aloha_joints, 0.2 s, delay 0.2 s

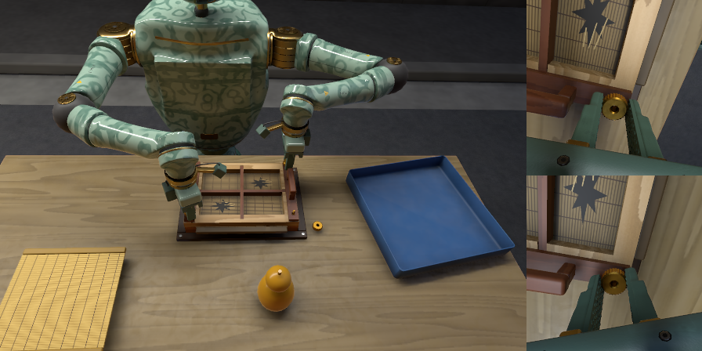R joints 97 11 -84 77 128 -117 -8, 526 -26 83, 0 0 -100, 92 39 0, 25. L joints 105 62 -93 132 131 -110 16, 363 239 82, 0 -1 -100, -100 0 0, 26. Torso joints 321. Base. Camera 1026 94 800, -65 7 -76, 5 100 5
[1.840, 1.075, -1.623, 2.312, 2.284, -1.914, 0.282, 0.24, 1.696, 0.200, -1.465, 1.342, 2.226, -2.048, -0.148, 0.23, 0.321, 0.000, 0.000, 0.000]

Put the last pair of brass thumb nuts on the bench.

[1.961, 1.064, -1.760, 2.314, 2.258, -1.826, 1.158, 0.11, 1.585, 0.177, -1.300, 1.338, 2.194, -2.235, -0.975, 0.11, 0.321, 0.000, 0.000, 0.000]
